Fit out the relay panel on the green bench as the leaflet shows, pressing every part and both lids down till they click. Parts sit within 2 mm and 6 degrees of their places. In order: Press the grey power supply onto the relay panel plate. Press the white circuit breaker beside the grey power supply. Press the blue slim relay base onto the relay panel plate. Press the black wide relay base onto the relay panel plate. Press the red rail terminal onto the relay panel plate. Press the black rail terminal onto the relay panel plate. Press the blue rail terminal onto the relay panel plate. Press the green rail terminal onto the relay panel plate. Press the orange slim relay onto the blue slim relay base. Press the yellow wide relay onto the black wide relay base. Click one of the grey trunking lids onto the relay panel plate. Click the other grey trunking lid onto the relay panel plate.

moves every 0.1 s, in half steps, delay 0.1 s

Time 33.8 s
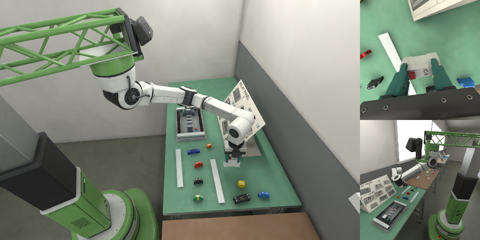C543 R545696381501600500600499493044e492637445

R429496590500496502500e412496571
R435498594
R441498596
R445500598500498502500
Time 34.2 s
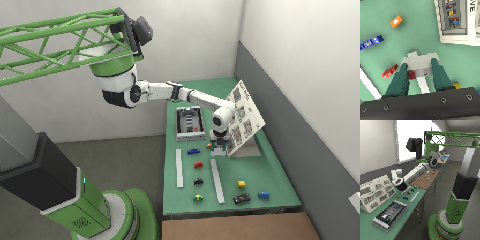C543 R533696398500600500600500494044e478637456

R449500600500496500500
R453500602
R455502603
R459502603502498502500
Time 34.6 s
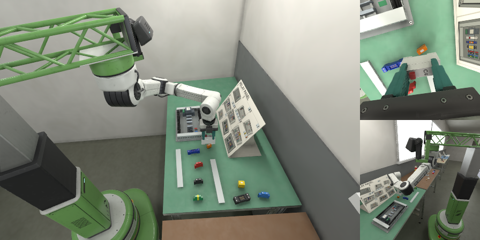C543 R523696419501600500600499496044e457633466

R461502605502496502500
R461502605500496500500
R459504603e425470516
R460504605500498500500
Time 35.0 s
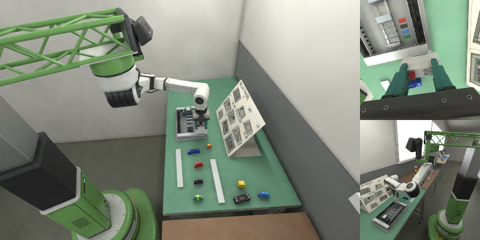C543 R514697441500600500600500498044e440628471

R462502605500496500500
R463502605
R461504603502498500500
R461508603502498500500
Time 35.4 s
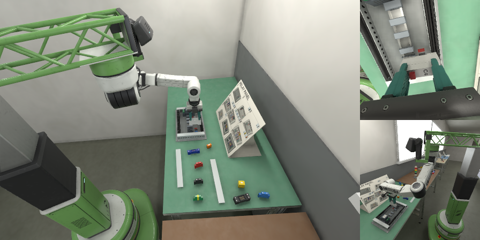C543 R506698464500600500600500500044e427623473

R461510603
R467516591500496500500
R476522567
R485520540
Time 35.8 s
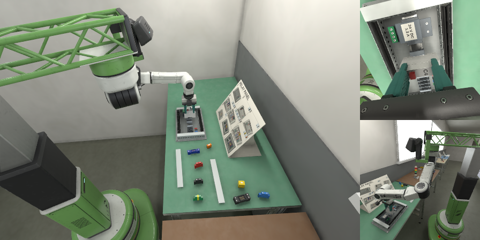C543 R499701484500600500600500502044e420622472

R491510518
R498502504
hold
hold
R500504500
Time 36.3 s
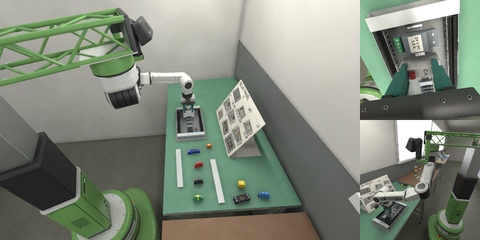C543 R497703488500600500600500502044e419623472

R500510502
R500520502
R500528500e506508498
R500532500
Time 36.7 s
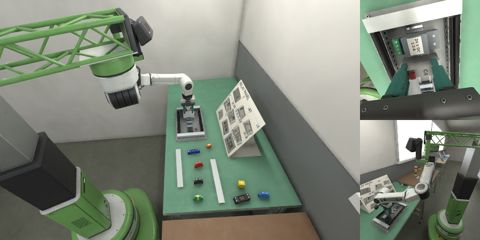C543 R497706488499600500600501502044e420624471

R500532502
R500526500
R498516500
R498506500
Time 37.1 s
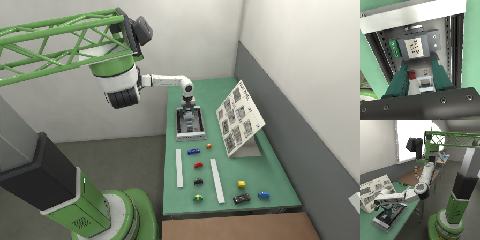C543 R497709488500600500600500502044e421625471

R498496500
R498494500
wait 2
R498494500500498500510
R498494500500498500509
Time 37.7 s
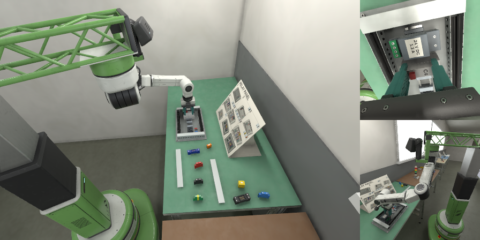C543 R497709488500600500600500502044e420625471

hold
hold
R500496500
hold
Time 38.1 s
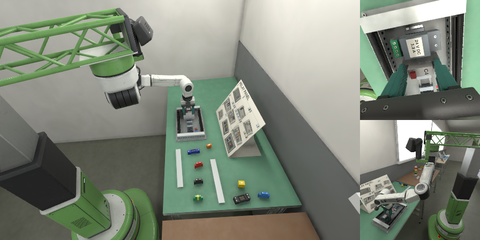C543 R497708488500600500600500503053e420625471

R500490494
R501470482
R503462456500498500533
R505472422
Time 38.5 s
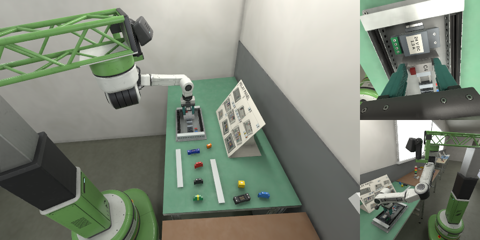C543 R497706486500600500600500503053e419624471

R505488398500496500500
R506500390500496500500e502514494
R506506390500496502500e510518494
R506506390500496500500e516524493
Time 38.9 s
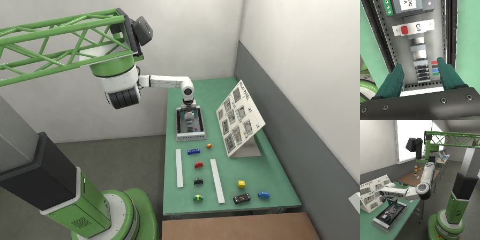C543 R498703464500600501600500506076e418626470

R506508388498496500500e520530491
R506506390498496500500
R506508390500496500500
R506506390500496500500
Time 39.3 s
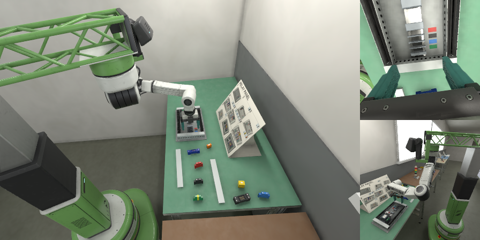C543 R499704443500600500600500509086e422631469

R506508388500496502500
R506512390500496502500
R505520406500496500500
R504528432
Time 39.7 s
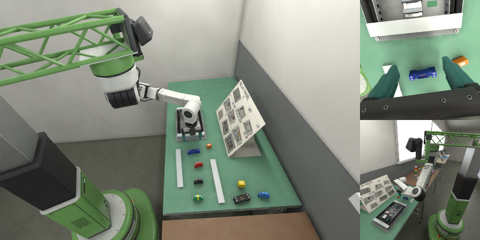C543 R501706420500600500599500512086e431640465

R501526460
R501514484
hold
R500500500
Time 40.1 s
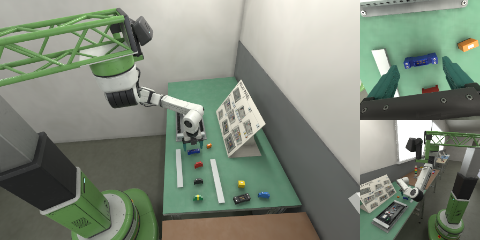C543 R501711410500600500599500513086e436645461

hold
R500502500
R500516500
R502530500
R502536500
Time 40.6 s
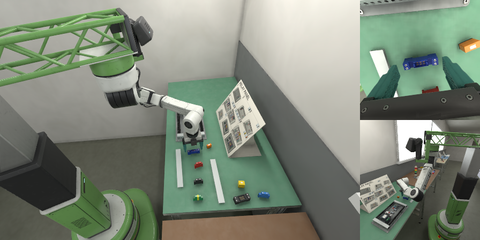C543 R501713410500600500599500513086e436646461

R502536498e494514488
R500522498
hold
hold
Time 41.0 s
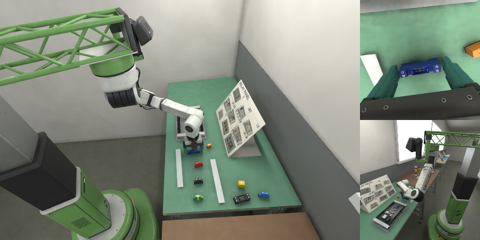C543 R502719410500600500599500513086e435648459

R500500500500500500460
R500500500500500500460
R500500500500500500460
hold
R500498500500500500460
R500498500500500500460
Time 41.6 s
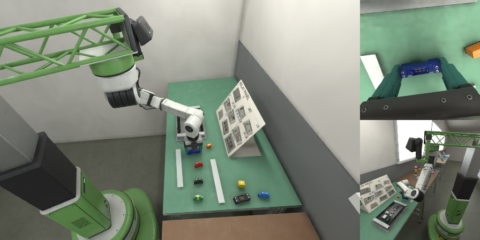C543 R502719410500600500599500513074e435648459

R500498500500500500490
R500500500500500500490
R498500500500500500490
hold
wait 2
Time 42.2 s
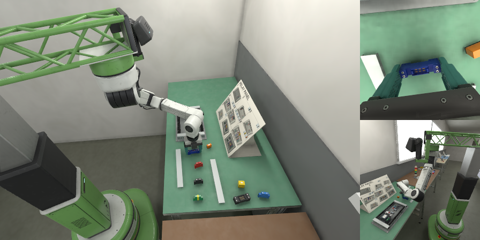C543 R501719410500600500599500513073e435648459

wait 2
R500476502
R500452510
R499438538
R496442564498502500500
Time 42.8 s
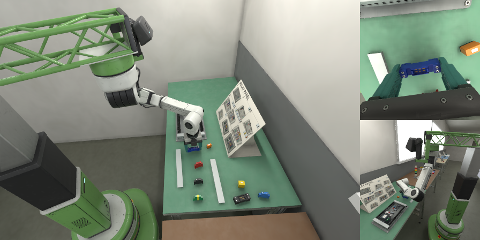C543 R501713412500600500599500513073e435646460

R495462588498504500500e459454529
R495484598500506500500
R495498604
R492500606500504500500
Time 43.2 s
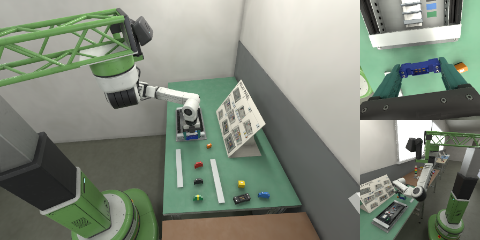C543 R500706431500600500600500510073e428637466

R492502606500504500500
R494502606502504500500
R494504606502504500500
R492504606500504500500
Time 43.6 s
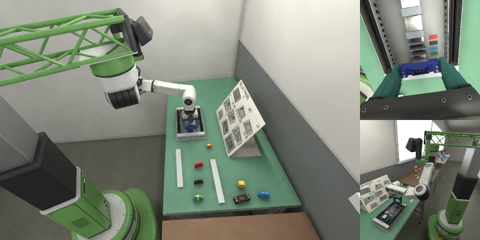C543 R499706453500600500600500507073e421629469

R493506604500504498500
R493510600500504498500
R495520576500504500500
R498526550
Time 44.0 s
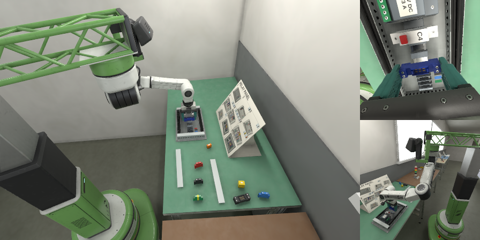C543 R498709476500600499600500503073e419625471

R499520524
hold
hold
hold
R500504500
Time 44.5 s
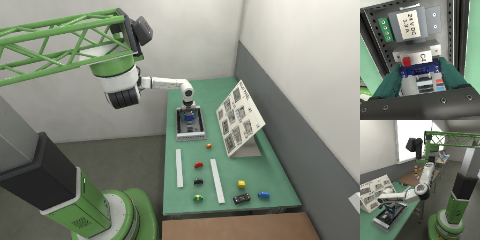C543 R498712479500600500600500503073e420626470

R500510500
R500520500
R500528500
R500532500
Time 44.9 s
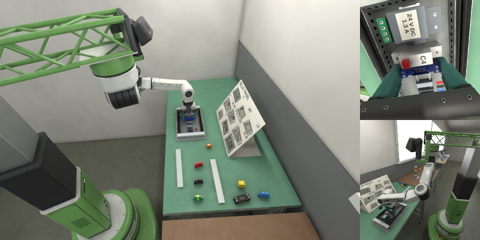C543 R498714480500600500600500503073e420628470

R500532502
R498526502
hold
R498508502
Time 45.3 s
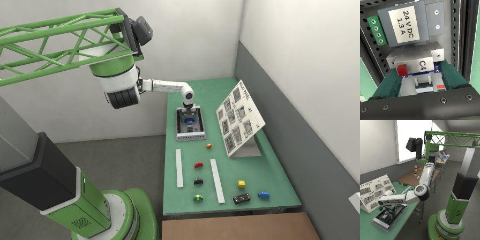C543 R498718479500600499600500503073e421630469

R498496502
R498494502
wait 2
R498494502500500500510
R498494502502500500509
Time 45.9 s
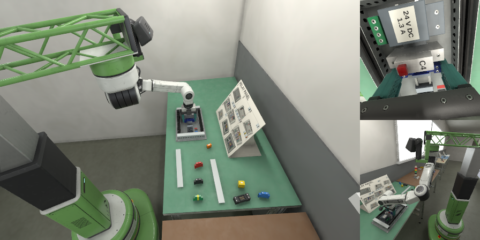C543 R498718479500600500600500503073e421630469

hold
hold
hold
hold
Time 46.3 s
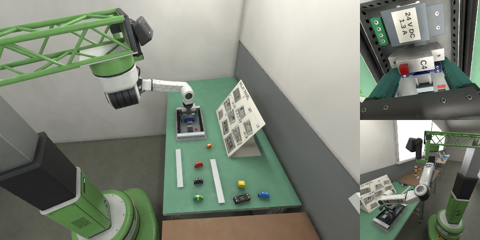C543 R497717480500600500600500503082e421629469

R502486496
R504462488
R513450464
R528454431498498500500
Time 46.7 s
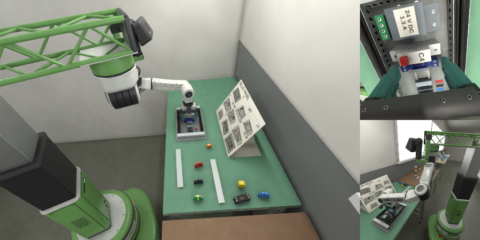C543 R499711476500600501600500503082e420627470

R539468407498496500504e532498507
R541486397500496500500
R542496393500496502500
R544500391500496502500
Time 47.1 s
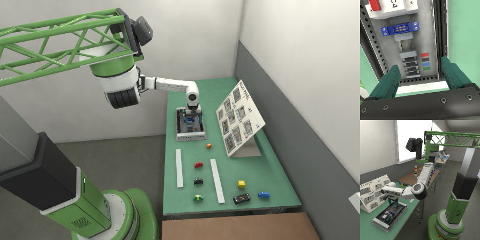C543 R506706458500600500600500506084e425627471

R546500393500496500500
R544500393500496500500
R542498391500496500500
R544498391500496500500
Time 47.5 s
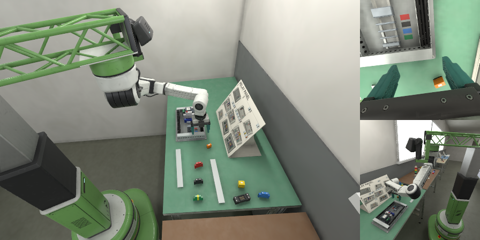C543 R516706433500600500600500509086e443635468

R544500393500496500500
R544500393500496500500
R544500393500496500500
R544498393498494498500
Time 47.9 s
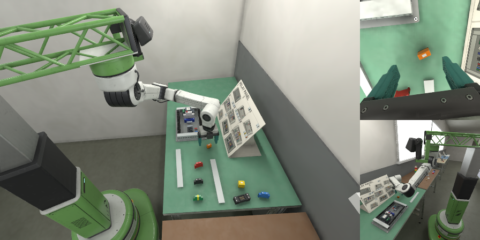C543 R525706413500600501599500512086e456640463

R544500393
R542500393500496500500
R544500393500496500500
R544498393500496500500
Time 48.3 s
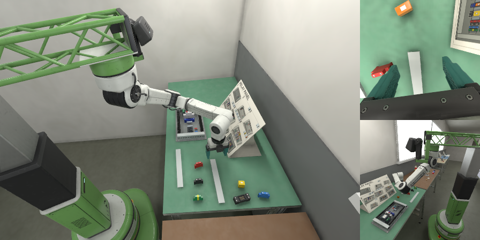C543 R535706387500600500599500516086e478647447

R544498393500496500500e580506429
R542500393500496498500e577502425
R544500393500496498500e571500420
R544500393500496498500e569496416
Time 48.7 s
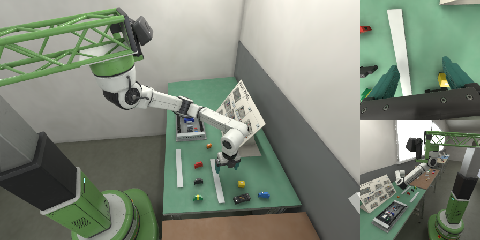C543 R543706367499600500598500518086e491648435

R544500393500496498500
R544502395498496498500
R537510409498496500500
R528524431
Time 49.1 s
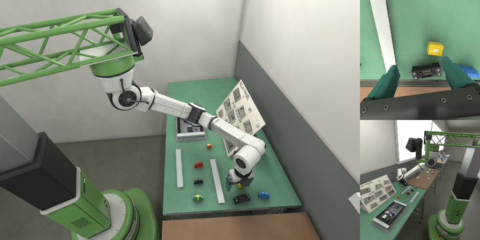C543 R552707345499600500598500521086e505647416

R519524459500498498500
R509512484
R502502498
hold
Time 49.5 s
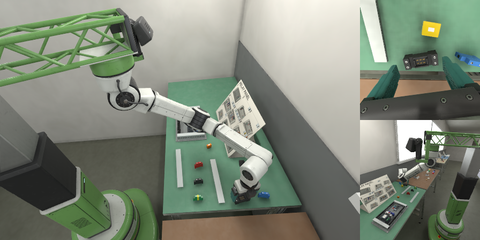C543 R555711337500600500597500523086e509646406

hold
R502516502
R502532502
R502540502
R502536502500502500500
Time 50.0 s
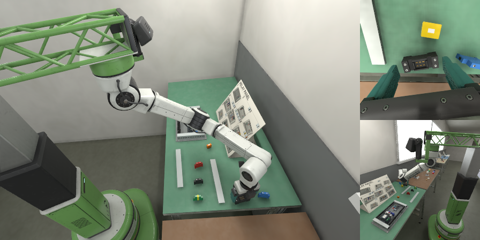C543 R555714338500600500597500523086e508648405

R500522500
hold
R500500500
R500500500500500500460
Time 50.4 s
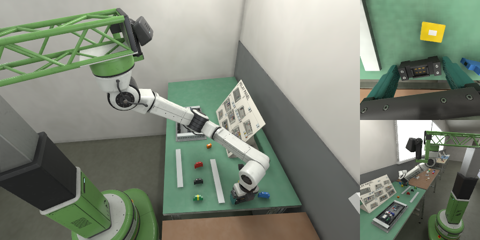C543 R555719338500600500598500522086e507649404

R500500500500500500460
R500498500500500500460
R500498500500500500460
R500498500500500500460
R500500500500500500490
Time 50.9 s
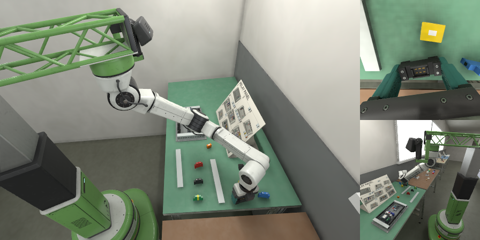C543 R555719338500600500598500522074e507649404

R500500500500500500490
R500500500500500500490
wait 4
R498472500e506488510
R496444506e509480522
R489424528e503480544
